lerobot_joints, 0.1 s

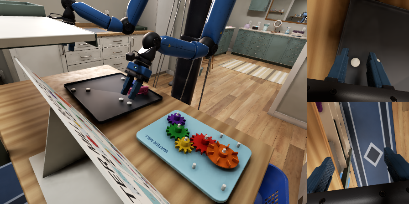R joints 34 17 96 1 -102 151, 489 -489 121, 17 -9 -98, -10 -99 7, 94. L joints -19 2 100 -9 -72 -163, 540 89 59, 51 -2 -86, -5 -100 -1, 36. Torso joints 781. Camera 938 516 377, -69 -51 -51, -64 76 9
{"right_j1.pos": 34.4, "right_j2.pos": 17.3, "right_j3.pos": 95.8, "right_j4.pos": 1.4, "right_j5.pos": -102.4, "right_j6.pos": 151.3, "right_grip.pos": 100, "left_j1.pos": -19.4, "left_j2.pos": 1.8, "left_j3.pos": 99.8, "left_j4.pos": -9.0, "left_j5.pos": -72.0, "left_j6.pos": -163.3, "left_grip.pos": 38, "t1.pos": 781.1}

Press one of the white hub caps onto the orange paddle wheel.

{"right_j1.pos": 34.4, "right_j2.pos": 17.4, "right_j3.pos": 95.8, "right_j4.pos": 1.4, "right_j5.pos": -102.4, "right_j6.pos": 151.3, "right_grip.pos": 100, "left_j1.pos": -19.1, "left_j2.pos": 1.7, "left_j3.pos": 99.1, "left_j4.pos": -8.9, "left_j5.pos": -71.2, "left_j6.pos": -163.4, "left_grip.pos": 38, "t1.pos": 781.1}
